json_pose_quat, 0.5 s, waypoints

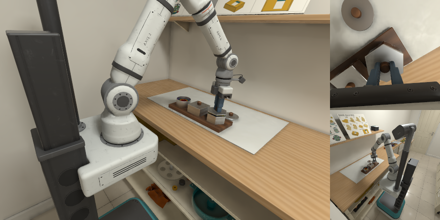R 505 -123 92, 0 0 -100, -48 -88 0, 20. Base. Camera -187 -531 433, 59 68 -43, 77 -64 4
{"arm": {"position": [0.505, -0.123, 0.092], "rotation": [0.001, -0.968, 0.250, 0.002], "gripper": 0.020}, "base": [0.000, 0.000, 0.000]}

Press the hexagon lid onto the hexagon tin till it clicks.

{"arm": {"position": [0.504, -0.123, 0.079], "rotation": [0.001, -0.968, 0.250, 0.001], "gripper": 0.000}}
